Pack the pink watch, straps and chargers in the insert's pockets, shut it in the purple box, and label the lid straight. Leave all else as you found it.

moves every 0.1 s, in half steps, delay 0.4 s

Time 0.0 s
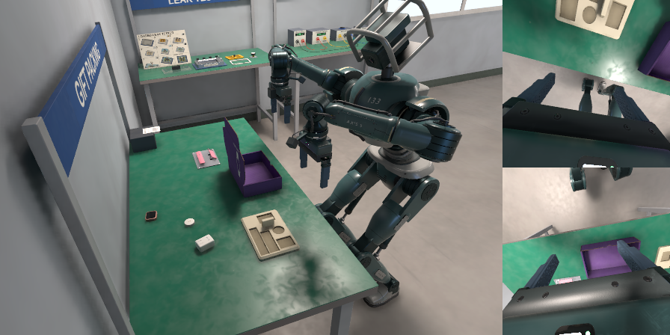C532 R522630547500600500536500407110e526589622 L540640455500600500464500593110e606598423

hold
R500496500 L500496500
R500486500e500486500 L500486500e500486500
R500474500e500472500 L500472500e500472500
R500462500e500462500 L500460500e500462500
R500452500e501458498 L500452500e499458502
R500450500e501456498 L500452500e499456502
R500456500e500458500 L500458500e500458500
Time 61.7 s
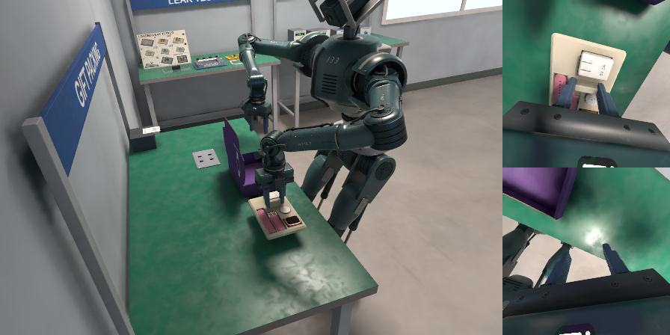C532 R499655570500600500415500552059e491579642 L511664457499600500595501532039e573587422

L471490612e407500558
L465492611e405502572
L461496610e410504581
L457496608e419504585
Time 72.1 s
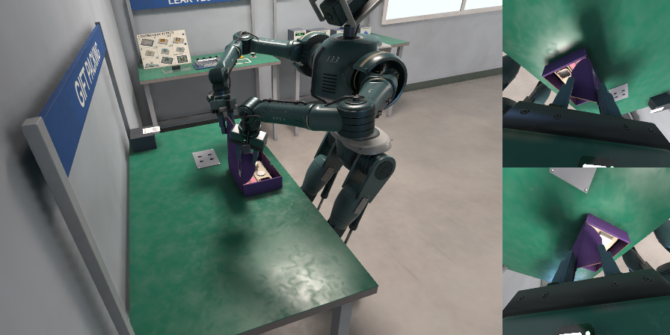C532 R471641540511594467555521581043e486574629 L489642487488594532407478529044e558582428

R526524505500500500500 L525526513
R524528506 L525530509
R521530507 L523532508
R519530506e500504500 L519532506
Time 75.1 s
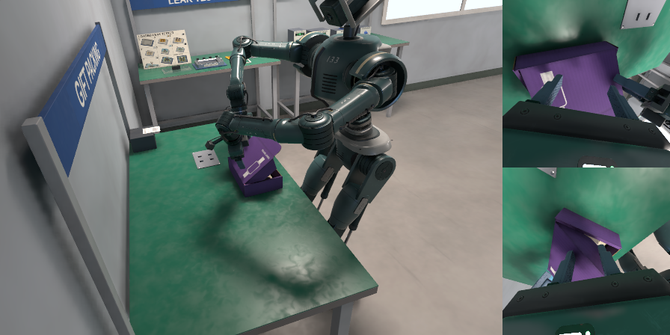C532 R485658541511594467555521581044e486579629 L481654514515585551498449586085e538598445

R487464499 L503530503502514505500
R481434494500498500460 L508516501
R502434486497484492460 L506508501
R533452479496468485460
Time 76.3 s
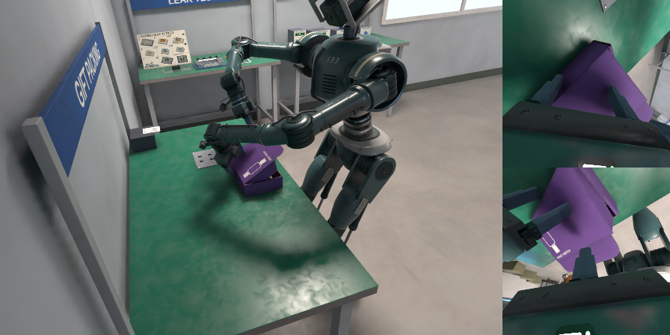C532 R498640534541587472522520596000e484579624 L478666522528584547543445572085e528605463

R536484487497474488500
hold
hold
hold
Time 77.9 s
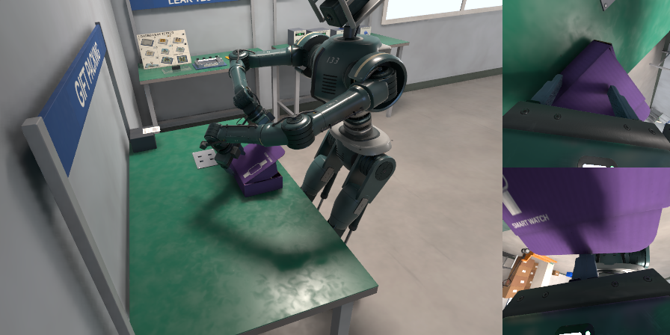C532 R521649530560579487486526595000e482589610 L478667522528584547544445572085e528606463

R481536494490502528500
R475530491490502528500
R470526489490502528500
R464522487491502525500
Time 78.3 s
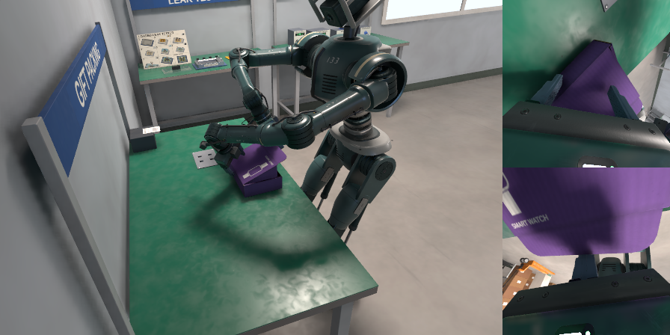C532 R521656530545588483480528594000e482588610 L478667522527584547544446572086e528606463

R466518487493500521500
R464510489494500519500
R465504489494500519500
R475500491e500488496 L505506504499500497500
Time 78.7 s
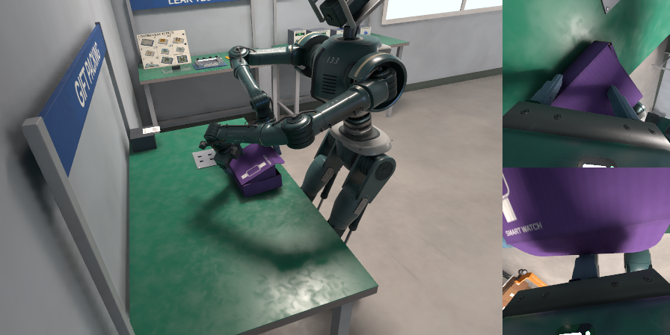C532 R518663529528593477475531592000e482586610 L477667521527585546545447572086e528605462

Re500490496
R492498499499502502500
hold
hold
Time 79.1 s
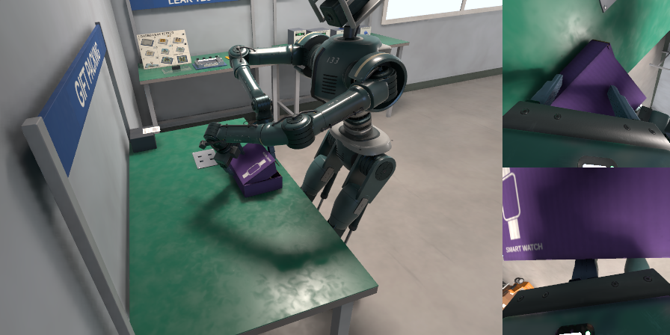C532 R512665527516595473470531590000e482585608 L478666521527584547544445571085e528605462

R496498498 L503512503
L503516503
R496498498499500502500 L503520503
R496500498498500506500 L503522503
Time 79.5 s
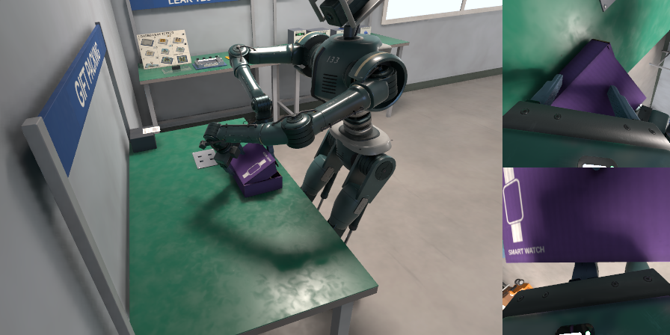C532 R511665527515595472471531590000e482584608 L478666522528584547544445571085e528605463

R494498499497500507500 L503522503
R496498498497500507500 L503522503
R498500499498502510500 L503518503
R500500500498502510500 L501520503
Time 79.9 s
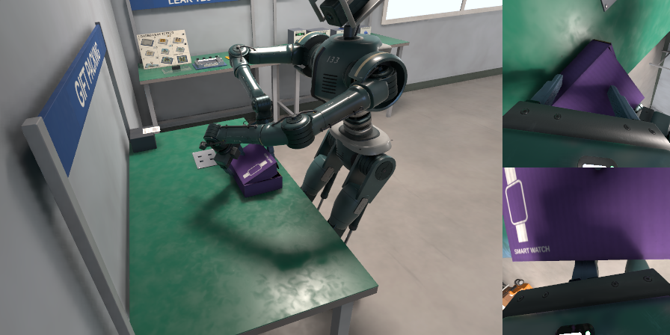C532 R512665527514595472470531590000e482584608 L478667522528584547544445571085e528606463

R502500501497500507500 L502522501
R504502502 L502526501
R506500502499500502500 L502526501
R506496502 L502528501
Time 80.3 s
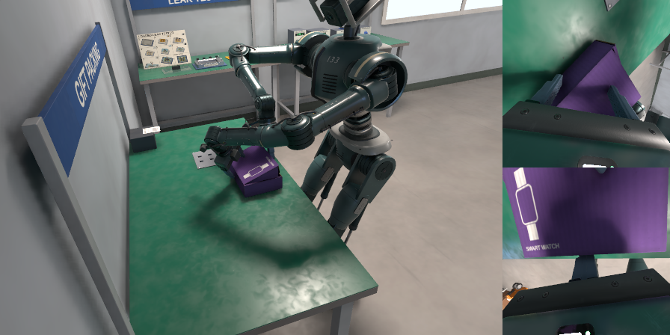C532 R511665526508595470469531590000e482583608 L478669522528583547544445571086e528607464

R507484503501500498500
R506474502502500496500
R490472498503500493500
R471474492504500491500
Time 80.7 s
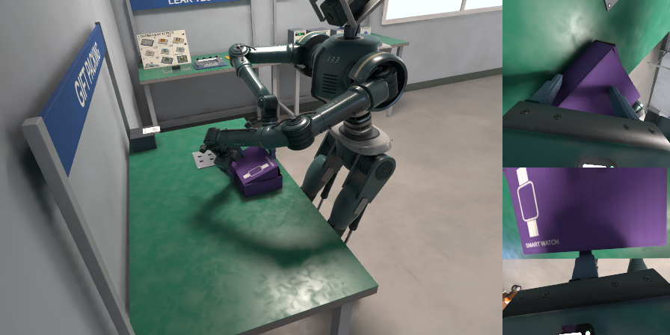C532 R513665527505595469468531589000e482583607 L478670522529582549543443570086e528608465

R460492487e500492504
R462516488e499504497
R463534490e499516493
R466546492
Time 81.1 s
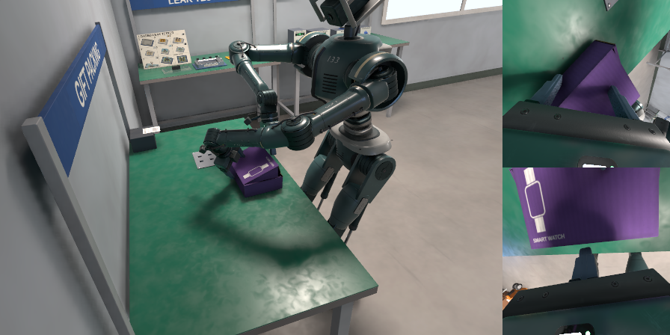C532 R512660527508595470469531590000e482581608 L478670522530582549543443570086e528608465

R478542495
R476528494
R472522494
L512510507
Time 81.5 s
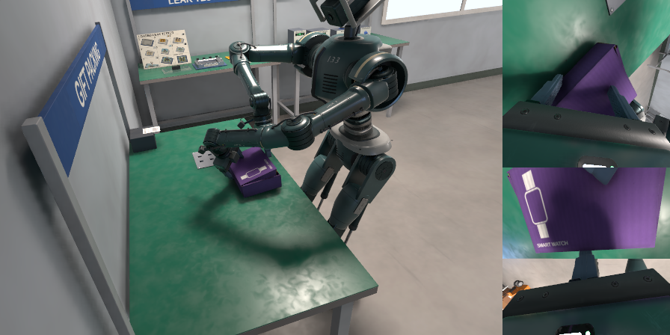C532 R508663525512595471469531590000e482581608 L476671521527583548543444571086e528608465

hold
hold
R491506500
R508500506
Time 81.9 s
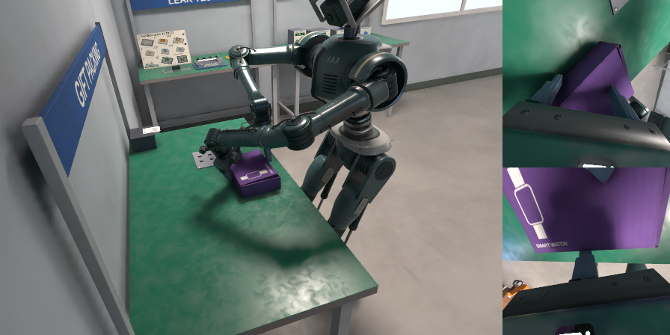C532 R509667525513595471469531590000e482585607 L476672521526585546545448572086e528608465

R516486509
R515470506
R504456500e501470507
R498454499e503466503
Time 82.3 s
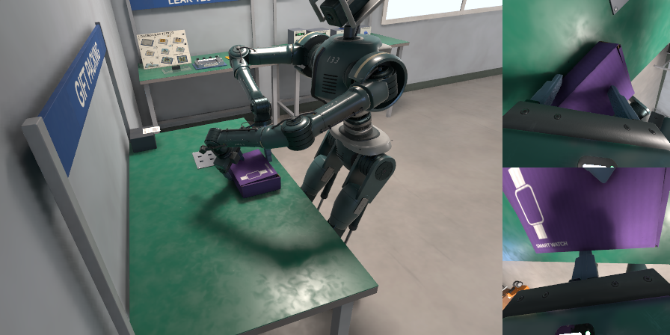C532 R509667525511595471469531590000e481585607 L476672521526585546545448572086e528608464

R496468498
hold
hold
hold
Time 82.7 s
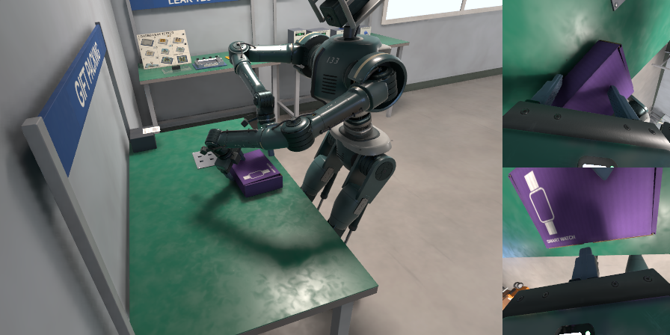C532 R511660526510595471469531590000e482581608 L478673522528584546544446572085e528609464

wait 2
R476508494500494500500
R456516490500490500500
R464528493
R484538497
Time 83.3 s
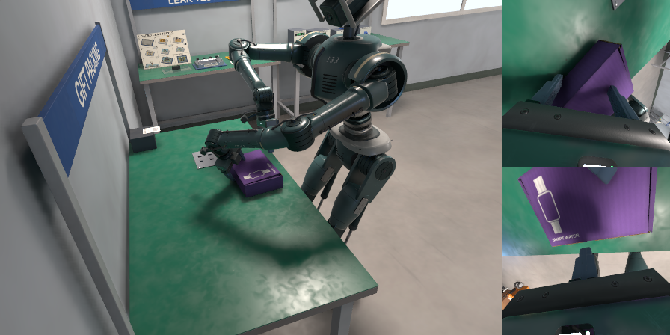C532 R511657526510595471469531590000e482578609 L478673522528584546544446572085e528608465

R496536498
R500526500
R500520500
R500518500
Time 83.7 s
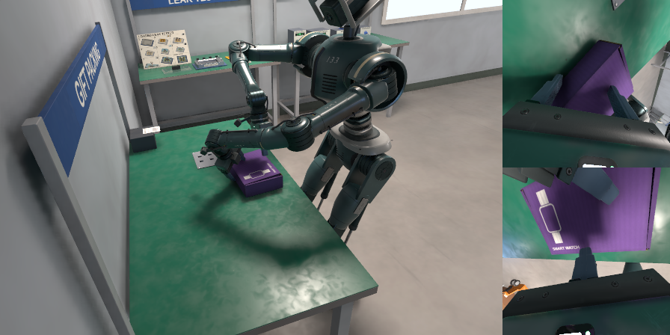C532 R504660525511595471465531589000e482581609 L478673522528584546544446572085e528609465

R500512500
hold
R500506500
hold
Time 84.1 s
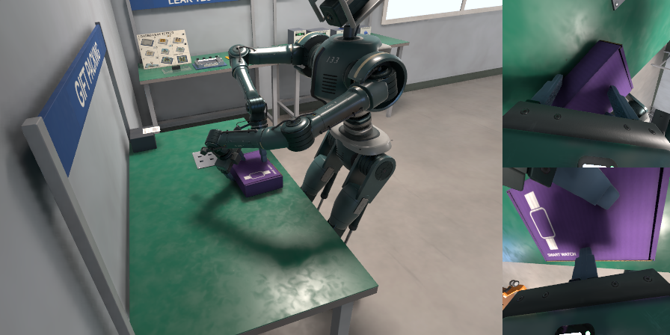C532 R504667525511595471466531589000e482585608 L478673522528584546544446572085e528609465

R500502500 L501498503
R500482500 L498478499
R494462504500504500528 L497452497
R467458527496522498500e504472550 L494440493
R438466552493542497500e510476583 L495444496497500501460e497464488
R423476567491550496500e518484599 L500458496486496507460
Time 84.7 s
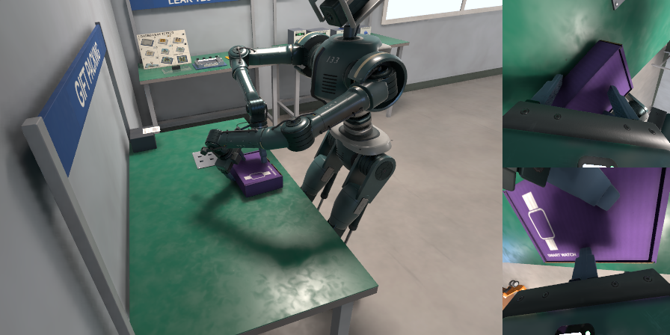C532 R504667525511595471466531589000e482585608 L478673522528584546544446572085e528609465

R420482568492550499500 L509470495472492514460
R423486567494546499500 L518476499468492519460
R422488569494544498500 L523476501469492517460
R421492572493542497500 L525476502469492517460
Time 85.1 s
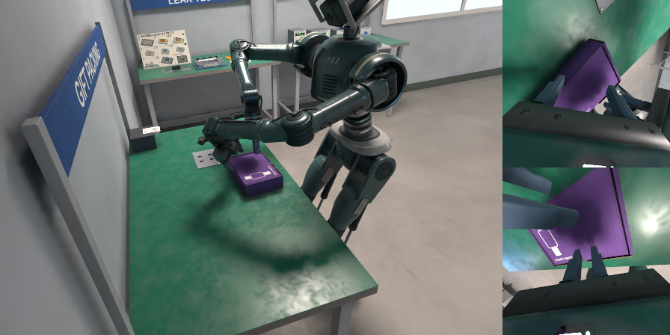C532 R495659532506594466485535593023e483580617 L477661521527585545544448573074e528603462

R421494571494540498500e531500559 L523474501469492517460
R421496572494540498500e532498553 L522468494466490518466
R421494571494540499500 L516468487466490518500
R425496572494540499500 L508478491477494512500
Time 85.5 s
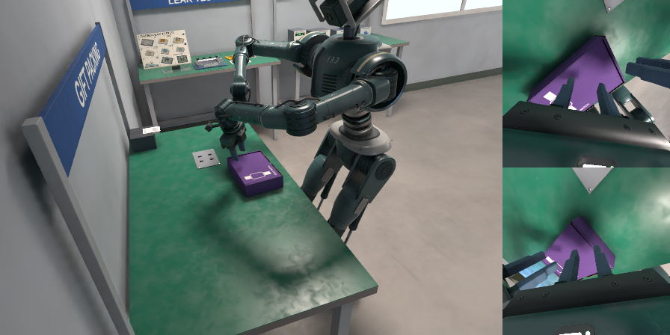C532 R477656547495592461518540590028e488580637 L481655521512596524544473586038e528593457

R423496576494540498500
R423498576494542498500
R426498575494542499500
R427498577494544499500e519498521
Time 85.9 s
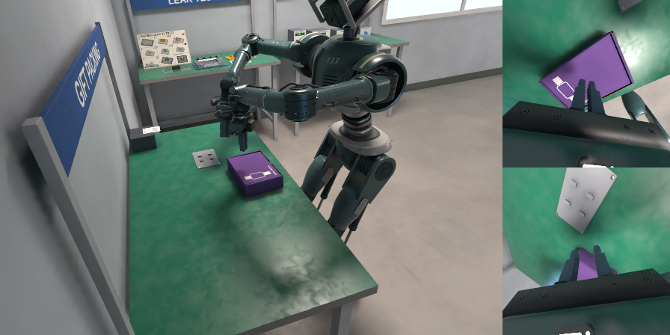C532 R460655562484590459544544578028e495580649 L485649519498600501540500592002e528582458

R426496579494546498500
R427494577493548497500
R434496576492548499500
R460498548496530500500
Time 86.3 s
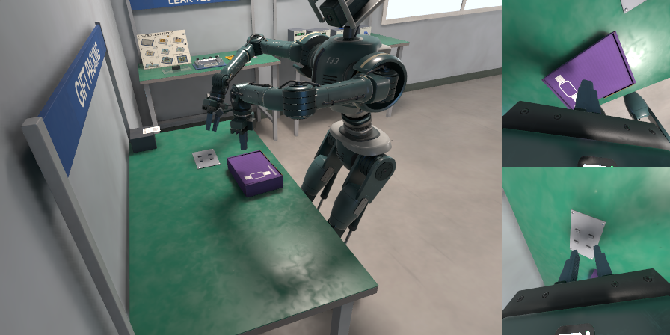C532 R444654579473588462567546558028e501582657 L485648519497600499540502592000e528581458

hold
hold
hold
R500500500500500500500
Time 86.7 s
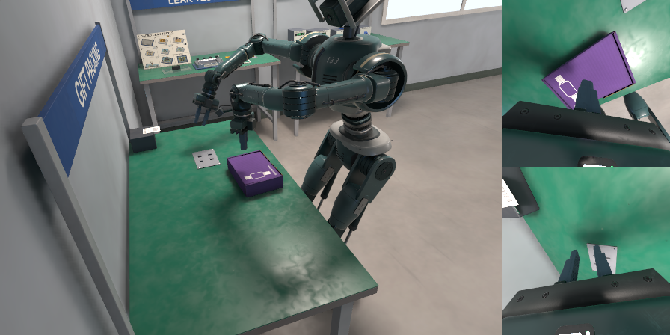C532 R429653595462587468583547529028e504583660 L485648519497600499540502592000e528581458

hold
R499500497
R496500489497498503500
R491500476489492504500
R482500462483486508500
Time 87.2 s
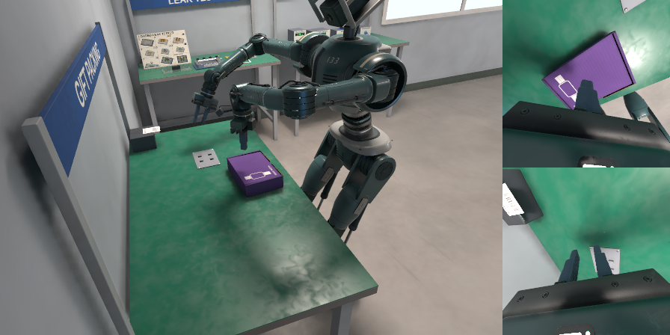C532 R428653596462587468584547528028e504583660 L485648519497600499540502592000e528581458

R472498449478484516500
R462492442473486523500e485514485
R449486443469490530500e483520479
R436484452469496537500e485528480
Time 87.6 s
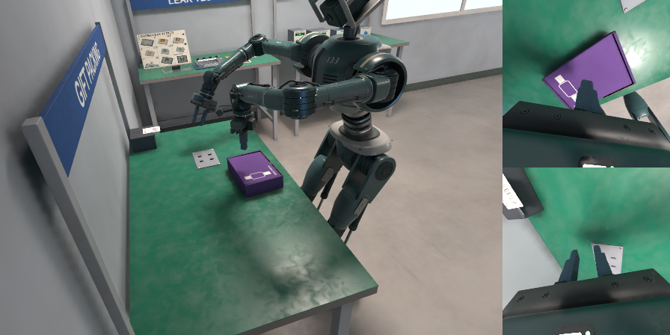C532 R427653592461584463582550529028e503583659 L485648519497600499540502592000e528581458

R426484470473504543500e484534478
R415486494480514546500e484538476
R413490519488526547500
R417504545499536543500e489542476
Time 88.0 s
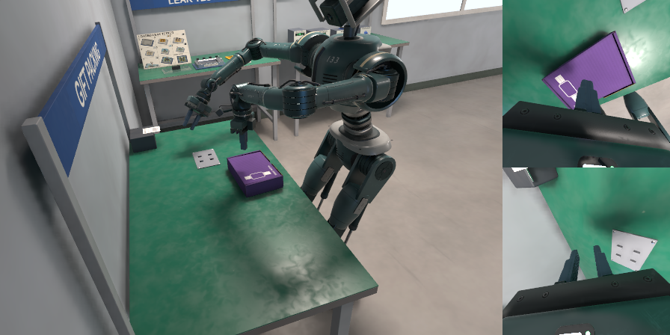C532 R417651580451566443567570523028e500587656 L485648519497600499540502592000e528581458

R428514565506542537500e491540476
R441526581513546530500e497540481
R459534585517544521500e500538485
R476536581519540512500e501530487
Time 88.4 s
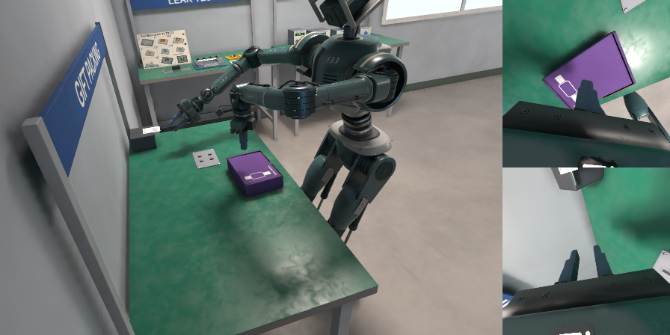C532 R399649580426538445542591506028e497595650 L485648519497600499540502592000e528581458

R487534571517534507500e499524487
R494526550514524504500e500518489
R498514525508514501500
R500506511
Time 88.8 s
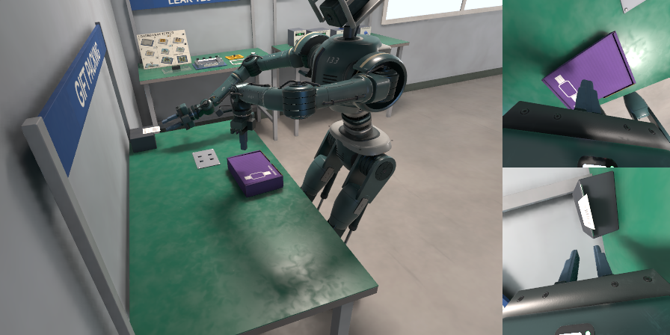C532 R388655597407526475525597504028e496604646 L485648519497600499540502592000e528581458

hold
hold
hold
hold
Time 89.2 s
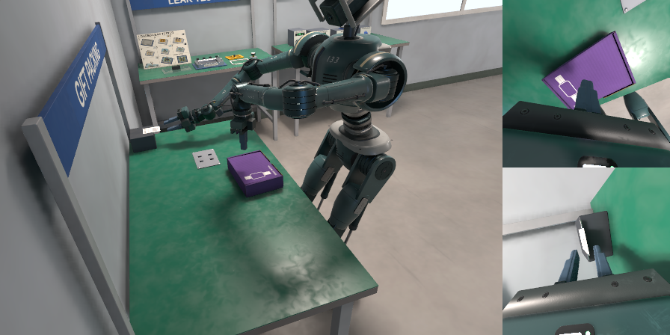C532 R387659606403525492524597509028e496608644 L485648519497600499540502592000e528581458

hold
R501498498
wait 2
R496502498500500500497
R481504498
R466508498
R457510499500500500497
